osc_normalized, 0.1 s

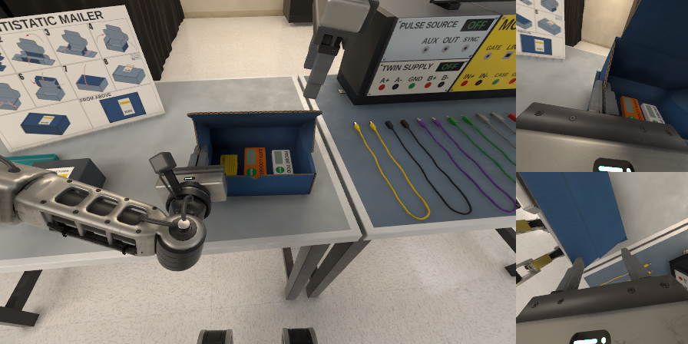R 467 -95 263, 14 12 -98, 98 -14 12, 68. L 449 111 110, 99 4 -14, 4 -100 3, 2. Base. Head -1 50. Camera 117 -1 435, 65 -1 -76, -2 -100 0

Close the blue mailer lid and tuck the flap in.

[-0.011, 0.132, -0.002, -0.054, 0.050, 0.062, -0.30, 0.000, 0.000, 0.000, 0.000, 0.000, 0.000, 1.00, 0.000, 0.000, 0.000, 0.000, 0.000]
